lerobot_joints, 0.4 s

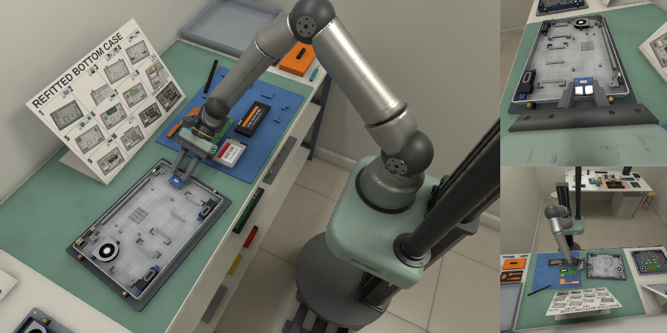R joints 11 47 20 104 69 44 40, 574 223 42, 11 83 -55, 99 -12 1, 33. Torso joints 519. Base. Camera 133 640 891, 27 -51 -82, -88 -47 1
{"j1.pos": 11.1, "j2.pos": 47.5, "j3.pos": 20.1, "j4.pos": 104.2, "j5.pos": 69.4, "j6.pos": 44.4, "j7.pos": 40.2, "grip.pos": 30, "t1.pos": 519.2, "forward.pos": 0.0, "left.pos": 0.0, "turn_left.pos": 0.0}

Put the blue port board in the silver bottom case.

{"j1.pos": 11.2, "j2.pos": 48.4, "j3.pos": 20.2, "j4.pos": 104.0, "j5.pos": 69.7, "j6.pos": 44.0, "j7.pos": 39.3, "grip.pos": 21, "t1.pos": 519.1, "forward.pos": 0.0, "left.pos": 0.0, "turn_left.pos": 0.0}
